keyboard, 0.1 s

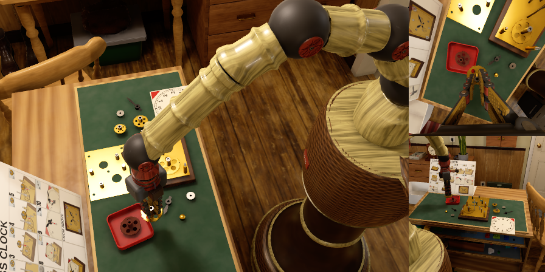R -116 1085 511, -1 100 0, 76 1 66, 10. Base. Camera 1220, 2 82 57, 100 -3 0

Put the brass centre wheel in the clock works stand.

> d2 r7 w22 x10
